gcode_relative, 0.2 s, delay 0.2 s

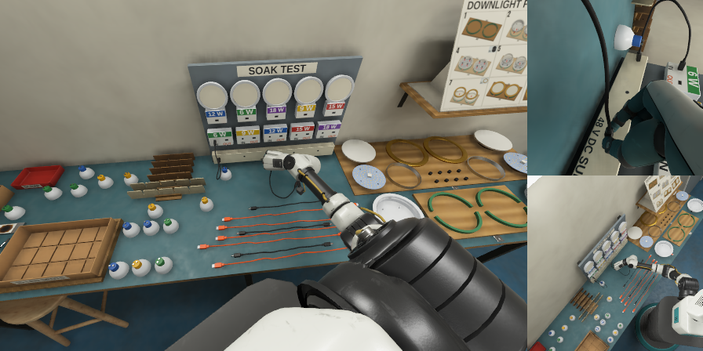R 558 -452 54, 73 -41 -55, 49 87 0, 0, tips 15 38 124, 16 60 126, 7 45 63, -10 43 56, -22 42 51. Base. Head -36 50. Camera 54 -51 717, 52 -38 -77, -59 -81 0

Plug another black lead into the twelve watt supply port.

M100 (middle) 0.0 -0.1 1.0
